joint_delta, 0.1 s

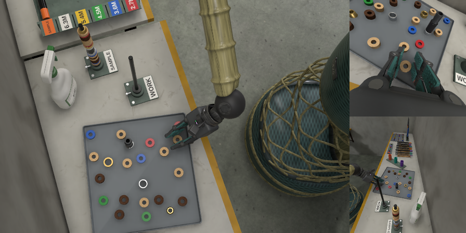R joints 104 10 58 122 33 60 108, 624 194 39, 61 35 -71, 50 -87 0, 29. Torso joints 532. Camera 642 452 1371, -1 -24 -97, -100 -8 2

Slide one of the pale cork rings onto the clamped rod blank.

R526504509510527494494471 T499
